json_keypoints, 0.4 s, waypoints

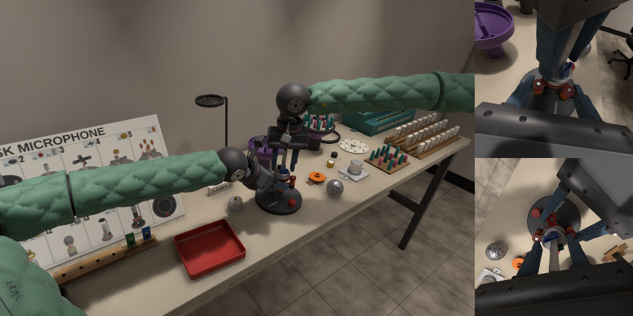R 707 -87 128, 0 0 -100, 34 94 0, 44. L 699 -63 89, 26 -78 -57, -95 -32 0, 66. Camera 104 273 587, 80 -28 -54, -31 -95 4
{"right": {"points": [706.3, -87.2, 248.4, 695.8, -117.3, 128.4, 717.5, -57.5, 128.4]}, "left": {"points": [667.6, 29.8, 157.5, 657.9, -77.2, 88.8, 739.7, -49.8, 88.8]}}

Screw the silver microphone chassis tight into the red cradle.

{"right": {"points": [706.0, -87.4, 248.8, 721.7, -115.2, 128.8, 690.6, -59.7, 128.7]}, "left": {"points": [668.5, 28.7, 158.2, 663.1, -76.5, 89.1, 735.5, -52.2, 88.8]}}
